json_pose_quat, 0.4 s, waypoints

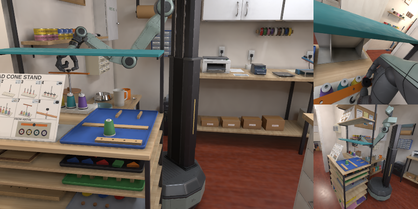R 680 -152 1079, -1 25 -97, 100 2 -1, 18, tips 22 30 129, 23 82 130, 8 52 88, -13 49 79. Base. Camera 1096 1293 1327, -57 -76 -31, -80 60 0
{"arm": {"position": [0.680, -0.152, 1.079], "rotation": [0.092, -0.696, -0.707, -0.086], "gripper": 0.018, "thumb": [0.022, 0.030, 0.129], "index": [0.023, 0.082, 0.130], "middle": [0.008, 0.052, 0.088], "ring": [-0.013, 0.049, 0.079]}, "base": [0.000, 0.000, 0.000]}

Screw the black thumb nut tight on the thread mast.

{"arm": {"rotation": [0.117, -0.450, -0.884, -0.057], "gripper": 0.011, "thumb": [0.022, 0.035, 0.129], "index": [0.023, 0.077, 0.130], "middle": [0.008, 0.052, 0.089]}}
